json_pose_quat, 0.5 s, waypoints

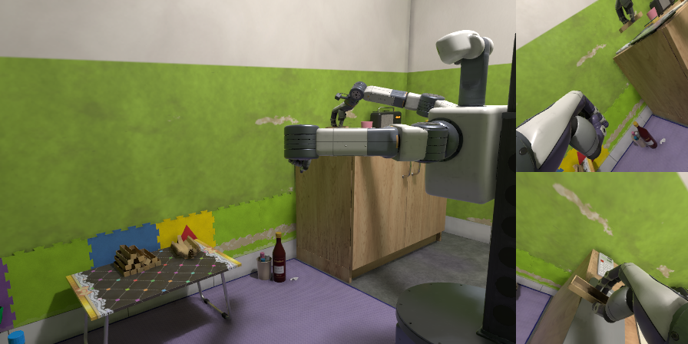R 790 -282 830, 18 -4 -98, 96 -22 18, 18, tips 15 29 125, 24 62 126, 6 62 126, -10 41 61, -21 40 55. L 629 142 682, 41 -23 -88, -77 44 -47, 0, tips 21 -44 80, 17 -48 124, 6 -43 75, -10 -40 66, -22 -39 60. Base. Camera -418 1199 966, 77 -61 -19, -62 -78 -3
{"right": {"position": [0.790, -0.282, 0.830], "rotation": [0.071, 0.778, 0.622, 0.056], "gripper": 0.018, "thumb": [0.015, 0.029, 0.125], "index": [0.024, 0.062, 0.126], "middle": [0.006, 0.062, 0.126], "ring": [-0.010, 0.041, 0.061], "little": [-0.021, 0.040, 0.055]}, "left": {"position": [0.629, 0.142, 0.682], "rotation": [0.123, -0.489, 0.838, -0.208], "gripper": 0.000, "thumb": [0.021, -0.044, 0.080], "index": [0.017, -0.048, 0.124], "middle": [0.006, -0.043, 0.075], "ring": [-0.010, -0.040, 0.066], "little": [-0.022, -0.039, 0.060]}, "base": [0.000, 0.000, 0.000]}

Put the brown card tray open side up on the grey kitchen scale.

{"right": {"position": [0.790, -0.281, 0.830], "gripper": 0.004, "thumb": [0.015, 0.035, 0.124], "index": [0.023, 0.059, 0.125], "middle": [0.006, 0.060, 0.125], "little": [-0.021, 0.041, 0.055]}, "left": {"position": [0.629, 0.143, 0.682], "rotation": [0.123, -0.489, 0.838, -0.209], "thumb": [0.021, -0.044, 0.081], "index": [0.017, -0.048, 0.125], "middle": [0.006, -0.044, 0.075], "ring": [-0.010, -0.040, 0.067]}, "base": [-0.003, -0.057, 0.000]}
